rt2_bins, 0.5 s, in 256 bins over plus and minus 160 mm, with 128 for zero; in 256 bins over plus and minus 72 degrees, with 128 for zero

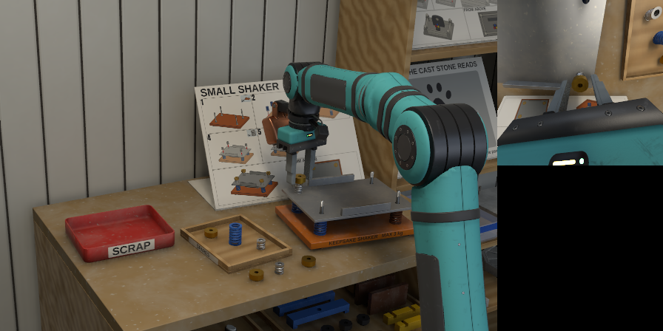R 733 -338 110, 0 0 -100, 12 99 0, 41. Camera -315 905 762, 65 -67 -36, -71 -71 3

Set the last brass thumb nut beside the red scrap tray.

0 128 128 128 128 128 138 243
